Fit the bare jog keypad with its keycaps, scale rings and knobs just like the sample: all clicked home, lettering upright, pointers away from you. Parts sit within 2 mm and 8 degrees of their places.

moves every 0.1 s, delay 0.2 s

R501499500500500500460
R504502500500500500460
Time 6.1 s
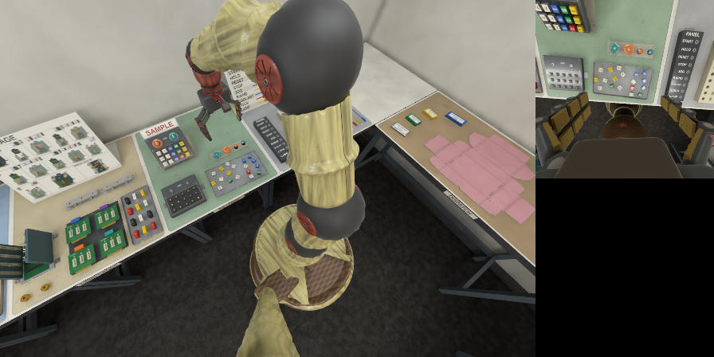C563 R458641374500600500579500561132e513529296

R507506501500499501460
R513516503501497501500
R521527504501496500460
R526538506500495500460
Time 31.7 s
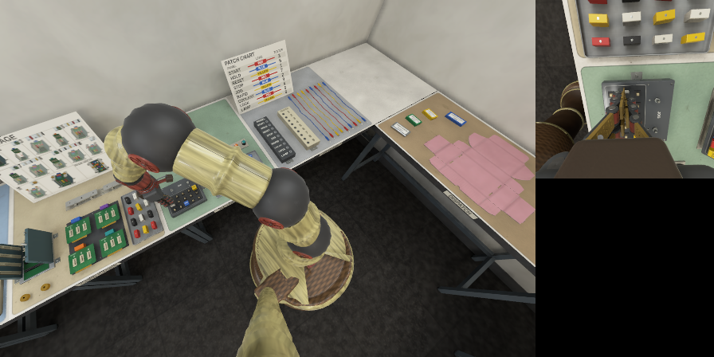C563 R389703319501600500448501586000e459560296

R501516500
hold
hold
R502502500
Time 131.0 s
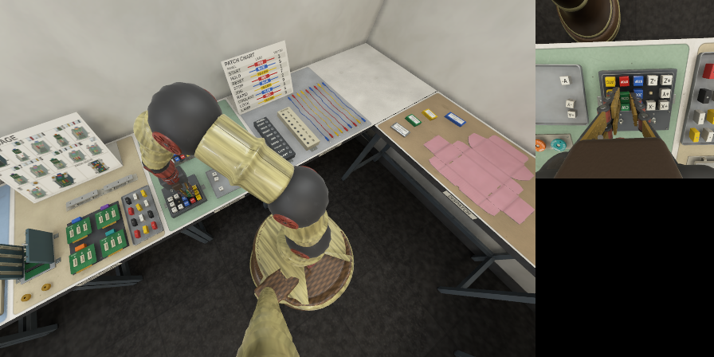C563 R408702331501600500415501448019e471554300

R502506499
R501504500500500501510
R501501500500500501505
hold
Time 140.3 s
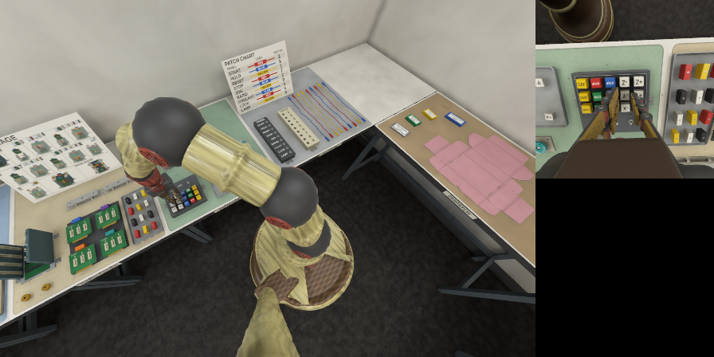C563 R396702323500600499414500449024e464557297

hold
hold
hold
hold
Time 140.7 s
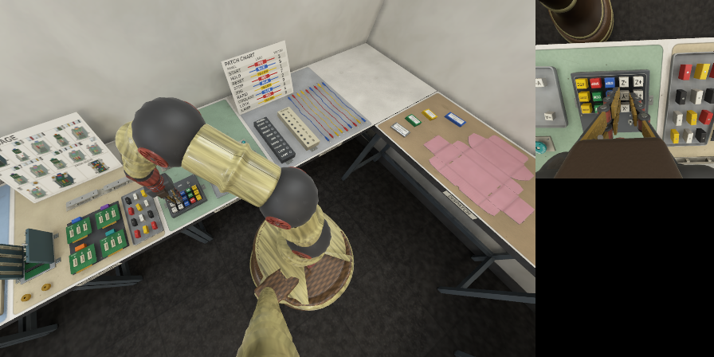C563 R396702323501600499414500449011e464557297

hold
hold
R502499500
R502505500
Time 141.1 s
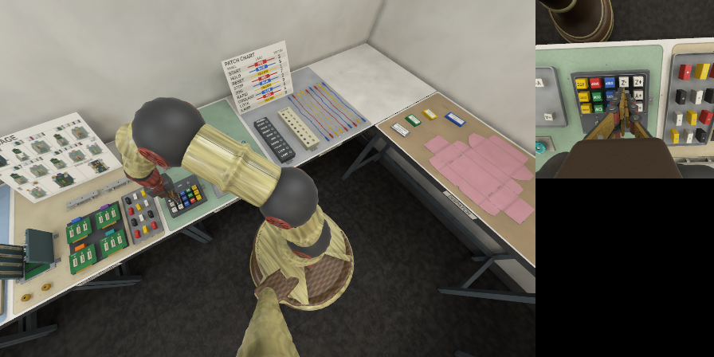C563 R396702323501600499414500449000e464557297

R501511500
R501514500
R501515500
R501516500
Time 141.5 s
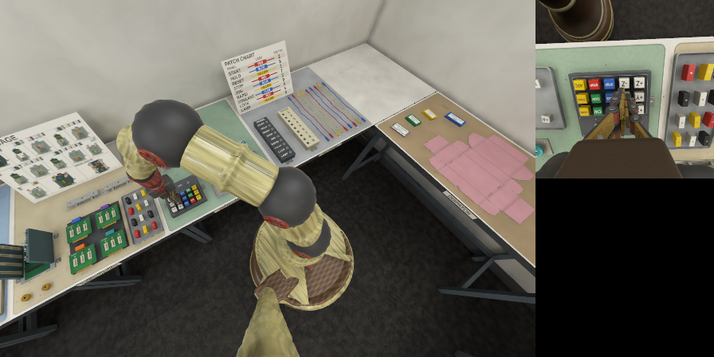C563 R395705323501600499414500449000e462559298

hold
hold
R502502501500501500500
R504489505500502501540
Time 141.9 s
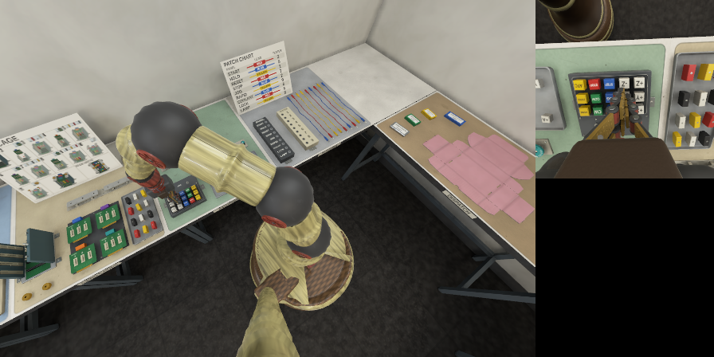C563 R394705324501600499414501449000e459560299

R510484517500507501540
R519483530500512501540
R526488540500516500540
R527494546501518500540
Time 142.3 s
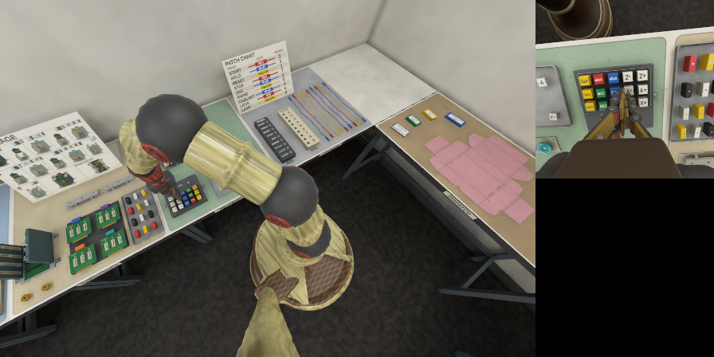C563 R400701330500600499409500458003e468556300

R525497549501519500540
R525498550500519499535
R526498549500518499500
R527499549501518500500
